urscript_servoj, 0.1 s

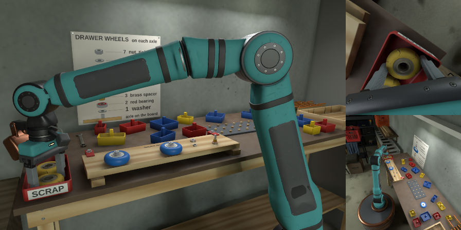R joints -56 13 92 0 74 20, 469 596 21, 0 0 -100, -58 81 0, 75. Base. Camera -185 670 345, 78 -58 -24, -59 -80 1
servoj([-0.9712, 0.2276, 1.6103, -0.0022, 1.2997, 0.3535])
rq_move(80)
set_base([0.000, 0.000, 0.0000])

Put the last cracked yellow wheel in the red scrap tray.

servoj([-0.9718, 0.2272, 1.6119, -0.0022, 1.2996, 0.3541])
rq_move(48)
set_base([0.000, 0.000, 0.0003])
